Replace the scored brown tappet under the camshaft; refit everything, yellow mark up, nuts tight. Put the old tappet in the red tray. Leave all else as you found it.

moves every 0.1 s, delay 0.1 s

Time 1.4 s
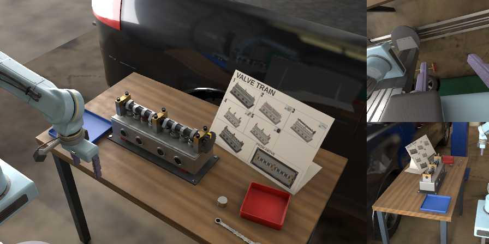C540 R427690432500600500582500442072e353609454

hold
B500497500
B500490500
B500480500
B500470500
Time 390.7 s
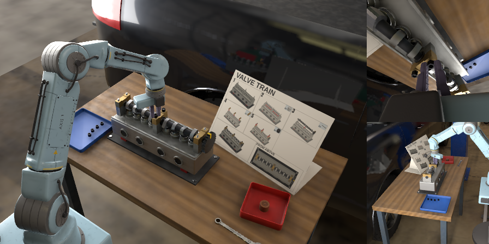C540 R475714516500600500405500468012e422627466

R500501497501557500500e487505510
R499501497501557500500
R499501498500541499500
R499501499500517499500
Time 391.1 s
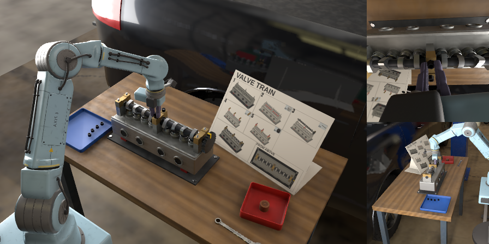C540 R475714514500600500419500558012e414630471

R500501500
hold
R500501500500499500510
R500501500500499500509
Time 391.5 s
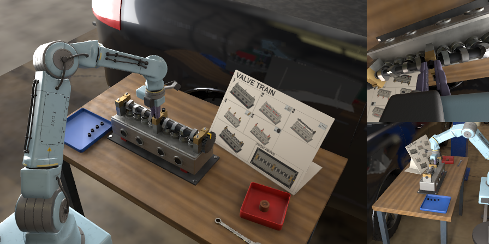C540 R475714514500600500423500564012e414630472

hold
R500500501500500500500
hold
R501500500500496500500
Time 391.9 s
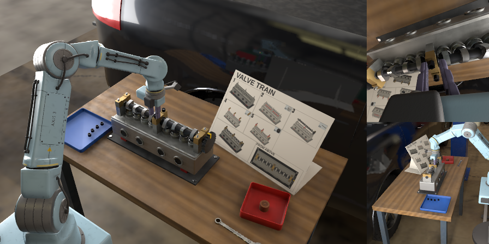C540 R475714514500600500423500564021e414630472

R503500499500489500500
R504500500500474500500
R503500503500457500500
R502500504500447500500
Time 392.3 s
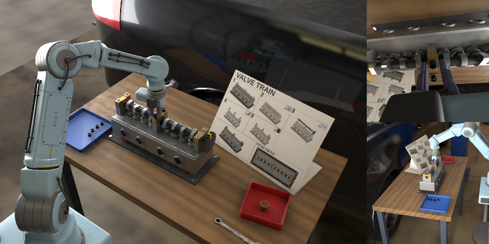C540 R476714514500600500408500540021e416629470

R501500505500445500500
R499499505500444500500
R498500505499445500500
R498500504499445500500
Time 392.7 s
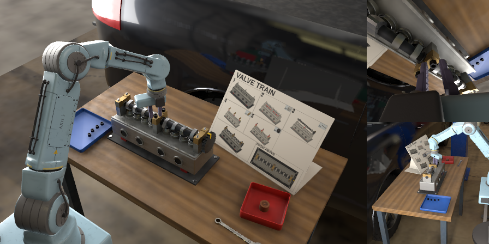C540 R476714516500600500409500459021e423627466

R497500503500444500500
R495500502500445500500
R495500502499445500500
R495500501499445500500
